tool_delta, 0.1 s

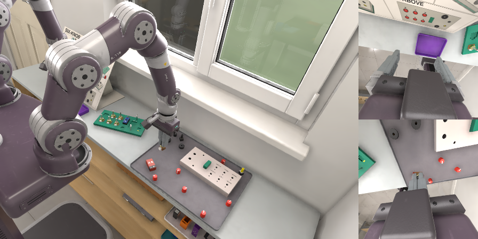R 26 653 657, 2 100 -1, 79 -2 -61, 5. L -448 646 958, -1 100 0, 80 0 -60, 94. Base. Camera 1507, 8 63 77, 99 -13 0

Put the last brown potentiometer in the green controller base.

R504434498501500488495 L500500500500500500500 B500500500
